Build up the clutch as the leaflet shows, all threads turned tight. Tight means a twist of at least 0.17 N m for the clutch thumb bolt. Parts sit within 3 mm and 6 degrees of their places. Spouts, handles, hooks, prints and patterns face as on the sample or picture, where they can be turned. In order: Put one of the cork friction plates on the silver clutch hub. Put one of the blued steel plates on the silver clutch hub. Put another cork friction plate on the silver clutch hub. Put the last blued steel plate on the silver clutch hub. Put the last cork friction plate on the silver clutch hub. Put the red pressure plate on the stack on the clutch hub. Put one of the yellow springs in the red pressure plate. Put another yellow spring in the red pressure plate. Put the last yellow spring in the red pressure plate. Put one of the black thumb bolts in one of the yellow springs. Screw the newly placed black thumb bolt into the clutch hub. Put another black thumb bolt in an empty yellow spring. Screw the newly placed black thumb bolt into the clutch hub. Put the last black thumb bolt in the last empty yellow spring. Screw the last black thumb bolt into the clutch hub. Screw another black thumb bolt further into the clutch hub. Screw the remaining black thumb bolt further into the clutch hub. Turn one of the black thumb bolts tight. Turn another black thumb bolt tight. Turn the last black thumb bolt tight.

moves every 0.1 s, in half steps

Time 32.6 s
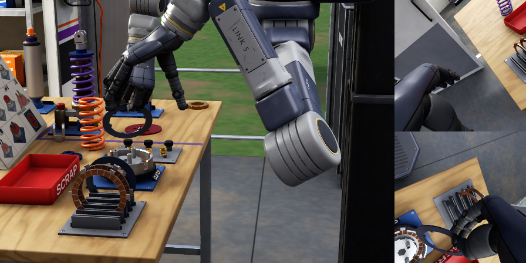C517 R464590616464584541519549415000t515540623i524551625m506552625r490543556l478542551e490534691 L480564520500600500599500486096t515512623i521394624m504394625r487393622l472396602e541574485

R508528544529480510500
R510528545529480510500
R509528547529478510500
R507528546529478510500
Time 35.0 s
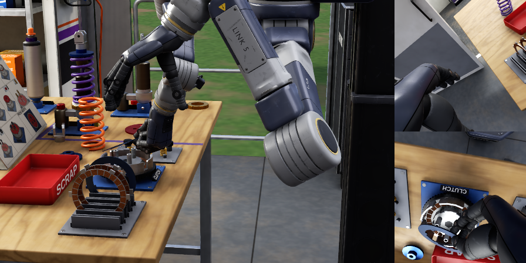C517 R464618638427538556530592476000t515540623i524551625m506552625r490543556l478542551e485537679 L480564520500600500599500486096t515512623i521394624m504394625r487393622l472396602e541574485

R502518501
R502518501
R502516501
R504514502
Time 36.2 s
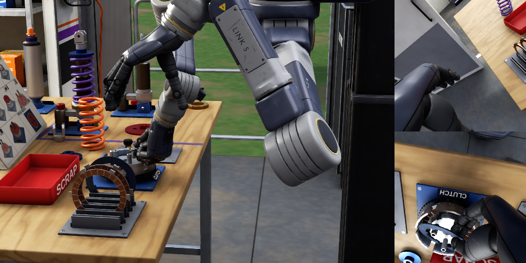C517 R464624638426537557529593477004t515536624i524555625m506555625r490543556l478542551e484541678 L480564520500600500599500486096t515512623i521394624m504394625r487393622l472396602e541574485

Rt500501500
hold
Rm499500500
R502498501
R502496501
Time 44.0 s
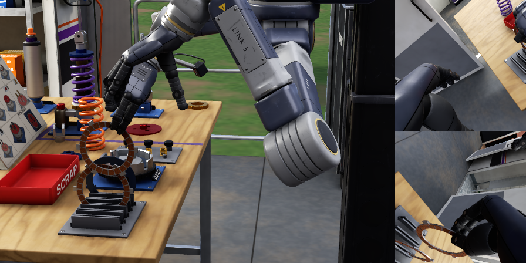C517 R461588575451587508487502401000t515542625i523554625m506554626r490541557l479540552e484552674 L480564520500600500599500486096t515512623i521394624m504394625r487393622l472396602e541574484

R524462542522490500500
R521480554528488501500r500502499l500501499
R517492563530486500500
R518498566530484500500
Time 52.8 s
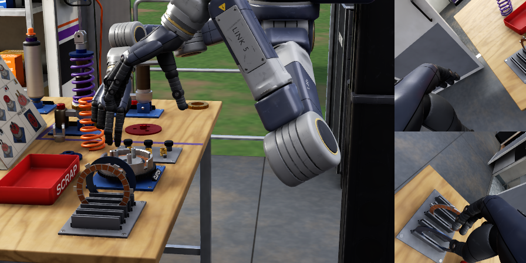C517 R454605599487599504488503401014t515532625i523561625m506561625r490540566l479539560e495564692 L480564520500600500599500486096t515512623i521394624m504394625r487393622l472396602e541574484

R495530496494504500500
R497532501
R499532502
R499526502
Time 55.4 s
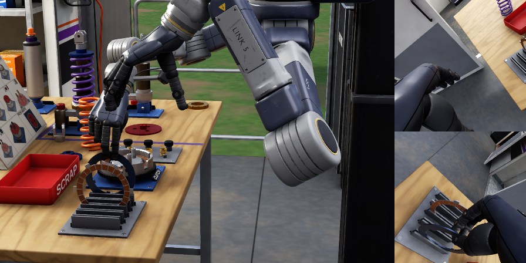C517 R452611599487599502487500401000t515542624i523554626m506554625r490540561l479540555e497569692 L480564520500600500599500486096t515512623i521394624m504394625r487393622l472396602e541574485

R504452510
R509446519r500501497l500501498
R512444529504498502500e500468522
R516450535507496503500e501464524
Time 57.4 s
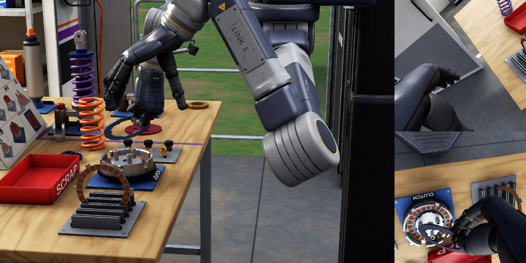C517 R464601631446565553528574439000t515542624i523554626m506554625r490543556l478541551e491539694 L480564520500600500599500486096t515512623i521394624m504394625r487393622l472396602e540573484

R508526527529480510500
R507526525527480509500
R505528519527480509500e487490475
R504530517527480509500
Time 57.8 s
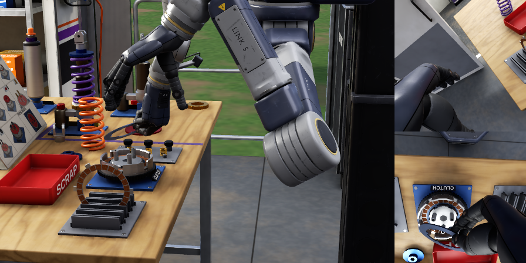C517 R464606636433549556530587461000t515542624i523554626m506554625r490543556l478541551e489537690 L480564520500600500599500486096t515512623i521394624m504394625r487393622l472396602e541573484

R504534512525484508500
R503534510521486507500
R501532507514490503500 L502498501
R502528505507494503500
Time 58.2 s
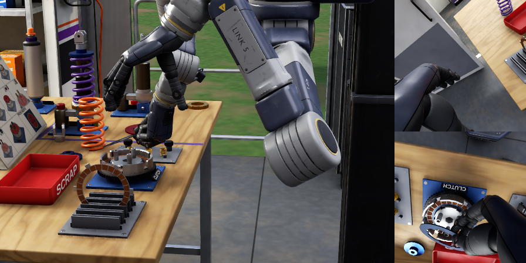C517 R464614638426538556530592476000t515542624i523554626m506554625r490543556l478541551e486539683 L480564520500600500599500486096t515512623i521394624m504394625r487393622l472396602e541574485

R503520503
R502512501
R502506501500500500500
hold
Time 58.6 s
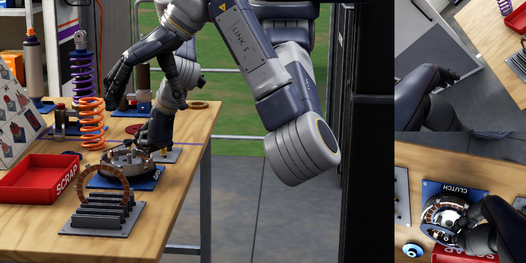C517 R464616638426537555529593477000t515542624i523554626m506554625r490543556l478541551e486541682 L480564520500600500599500486096t515512623i521394624m504394625r487393622l472396602e541574485

hold
Rt502521490m500490494
hold
R502500501501500503500
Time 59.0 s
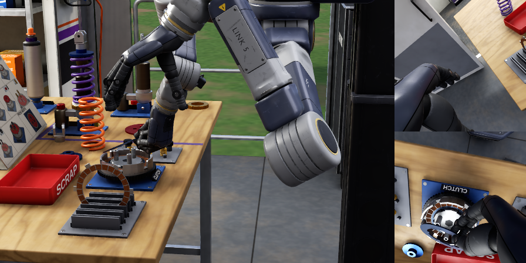C517 R464616638425537555529593477000t515542624i523553625m506554624r490543556l478541551e486541682 L480564520500600500599500486096t515512623i521394624m504394625r487393622l472396602e541574485

R502502501503502503500
R503508499504504506500
R503512499505504509500
R503516499504504506500
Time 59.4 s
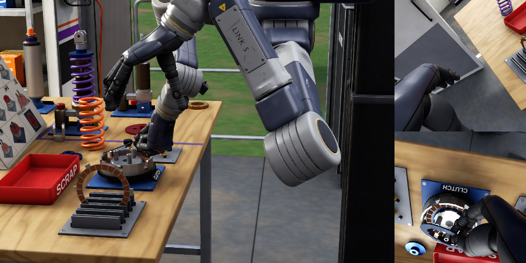C517 R464618638425532558524595479000t515542624i523553625m507554624r490543556l478541551e485543679 L480564520500600500599500486096t515512623i521394624m504394625r487393622l472396602e541574485

R502518501502504505500
R502516501
R502514501
R502512501
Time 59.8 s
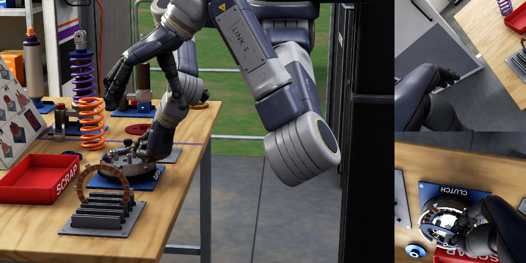C517 R464622638426530560522595480000t515542624i523553625m507554624r490543556l478541551e484546677 L480564520500600500599500486096t515512623i521394624m504394625r487393622l472396602e541574485

R502510501t502516494i498491497m499493497
Rt501506498i500497499m500498499
Rt500499500i500501500m500501500
R503500503t500498500i500502500m500502500
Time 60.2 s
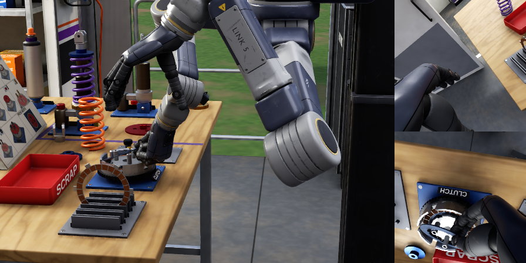C517 R464623638426530560523595480000t515540625i524554626m507555625r490543556l478541551e484547677 L480564520500600500599500486096t515512623i521394624m504394625r487393622l472396602e541574485

Rt500497500i500504500m500503500
Rt500497500i500504500m500504500
hold
Rm500504500
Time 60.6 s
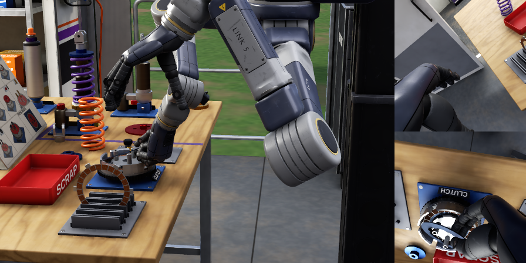C517 R464623638426530560522595480006t515537625i523558626m506557624r490543556l478541551e484547677 L480564520500600500599500486096t515512623i521394624m504394625r487393622l472396602e541574485

R502500501
Re498494495
Rm501504501
R502500501m501505502
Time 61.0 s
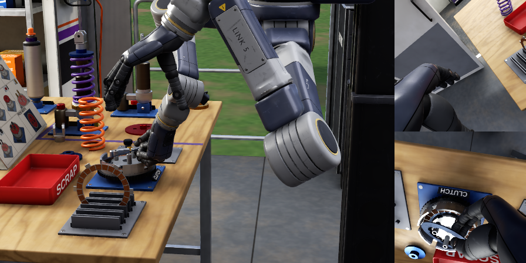C517 R464623638426530560522595480006t515537625i523559626m507557623r490543556l478541551e484546677 L480564520500600500599500486096t515512623i521394624m504394625r487393622l472396602e541574484

R502498501
Rm500505502
R504498502
Rm500504501
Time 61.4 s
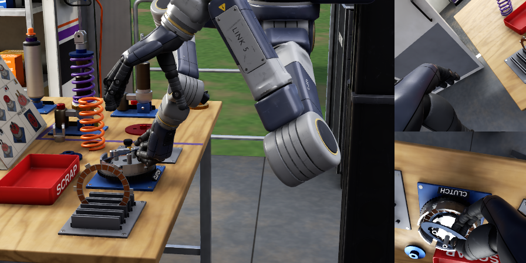C517 R464623638426530560523595480008t515537625i524559626m507560625r490543556l478541551e484546677 L480564520500600500599500486096t515512623i521394624m504394625r487393622l472396602e541574484

R504498500
R508500497
R512502492
R517504490
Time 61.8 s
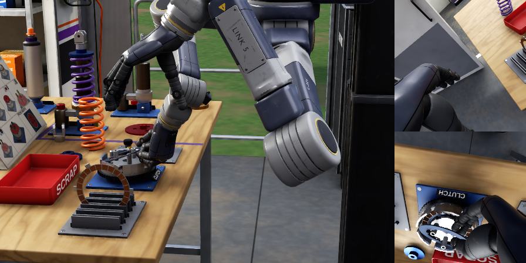C517 R466623636426530560523595480008t515537625i524559626m507561625r490543556l478541551e484547675 L480564520500600500599500486096t515512623i521394624m504394625r487393622l472396602e541574484

R521506487m500501501
R523504486
R521502487t500498500m500496500r500499502l500499501
R517502490r500498504l500499503
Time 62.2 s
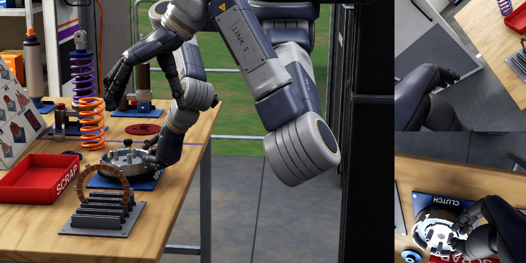C517 R470624633426530560523595480009t515536625i524559626m507560625r490542557l478541551e483549672 L480564520500600500599500486096t515512623i521394624m504394625r487393622l472396602e541574484

R511500494r500499503l501498507
Rr500499506
Rm499500500l500500503
R504500502l500500502
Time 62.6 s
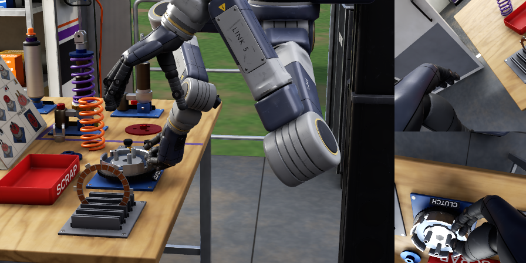C517 R471624632426530560523595480009t515535625i524559626m506559625r490541563l478539557e483550671 L480564520500600500599500486096t515512623i521394624m504394625r487393622l472396602e541574484

Rr500500502l500500502
Rt500497500i500502500m500503500r500500502
R502492501497502501500r500500502
R505484498492504499500
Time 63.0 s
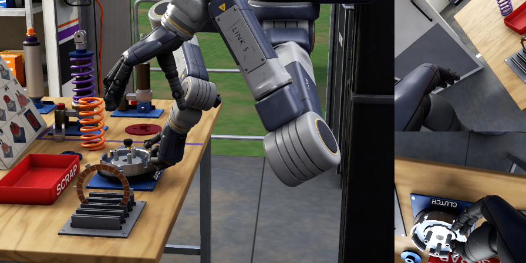C517 R471623632426531560522595478013t514532625i524560626m506561625r490541565l478539559e483550671 L480564520500600500599500486096t515512623i521394624m504394625r487393622l472396602e541574484

R509474495485506500500r500499501
R510464491478508500500
R511456485472512499500
R510454476468514500500e508482534
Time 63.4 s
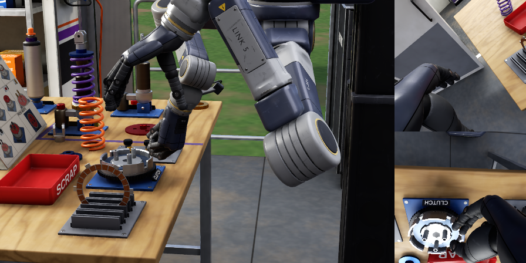C517 R473615629431543558521589459014t515532625i524561626m506562625r490540566l478539559e484547678 L480564520500600500599500486096t515512623i521394624m504394625r487393622l472396602e541574484

R509456463466514499500
R506460453466514499500
R506464448466514499500
R505466446466514499500
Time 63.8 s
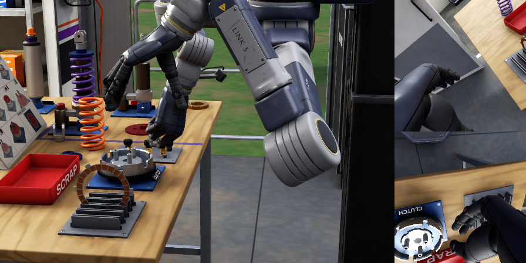C517 R475607618438558552516575436014t515532625i524561626m506562625r490540566l478539559e485547681 L480564520500600500599500486096t515512623i521394624m504394625r487393622l472396602e541574484

R501468446465514501500
R495474444467514502500
R489480443468514500500
R482486443466512499500e502516496
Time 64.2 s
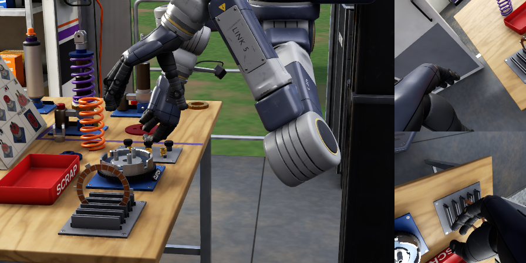C517 R473602605443571542508556417014t515532625i524561626m506562625r490540566l478539559e485550680 L480564520500600500599500486096t515512623i521394624m504394625r487393622l472396602e541574484

R477490445465512501500
R475494446465514501500
R476498449466514499500
R478502454466514499500
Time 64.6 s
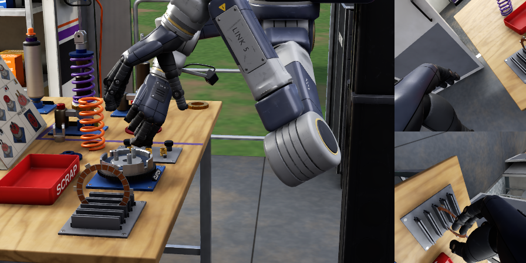C517 R467602592448580528499532405014t515532625i524561626m506562625r490540566l478539559e486556679 L480564520500600500599500486096t515512623i521394624m504394625r487393622l472396602e541574485

R480508459465512501500
R480512466465512501500
R482516471470512500500
R484518476474510500500
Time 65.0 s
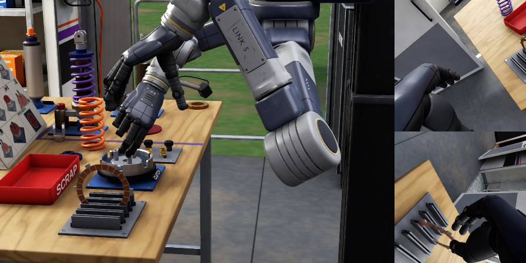C517 R463605584450586513490509401014t515532625i524561626m506562625r490540566l478539559e490566680 L480564520500600500599500486096t515512623i521394624m504394625r487393622l472396602e541574485

R485522485480508501500e516530509
R484526491487506501500
R486528498494502500500
R486528503
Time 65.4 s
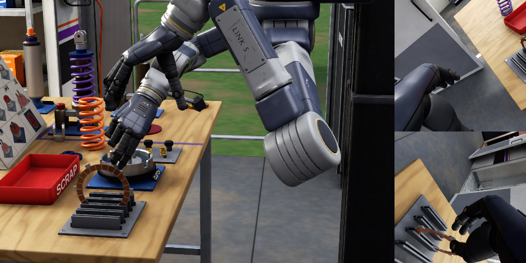C517 R459611582451587508486501401014t515532625i524561626m506562625r490540566l478539559e493572681 L480564520500600500599500486096t515512623i521394624m504394625r487393622l472396602e541574485

R488526504
R490522504
R492514503
R497508503
